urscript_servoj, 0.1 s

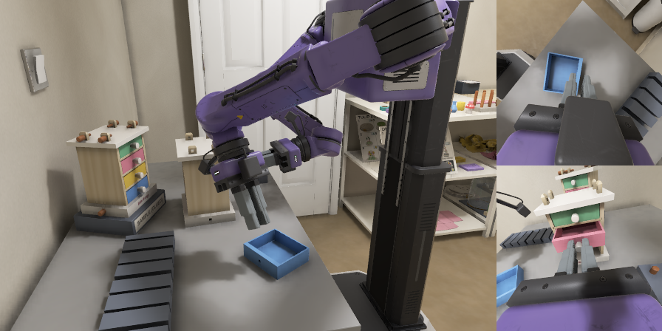R joints 55 -3 67 95 -70 129 61, 410 123 114, 98 8 -18, 8 -100 0, 14. L joints 93 57 62 102 41 115 -51, 432 372 97, -26 43 -87, 85 52 0, 14. Torso joints 790. Base. Camera 520 936 428, -12 -92 -36, -99 14 -3
servoj([0.9528, -0.0553, 1.1669, 1.6626, -1.2273, 2.2454, 1.0600]) # right
rq_move(218) # right
servoj([1.6227, 0.9966, 1.0867, 1.7724, 0.7146, 2.0146, -0.8870]) # left
rq_move(216) # left
set_torso([0.790])
set_base([0.000, 0.000, 0.0000])

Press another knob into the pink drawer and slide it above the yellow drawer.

servoj([0.9738, -0.0403, 1.2124, 1.5973, -1.1150, 2.0847, 1.1529]) # right
rq_move(254) # right
servoj([1.6231, 0.9973, 1.0866, 1.7733, 0.7143, 2.0148, -0.8867]) # left
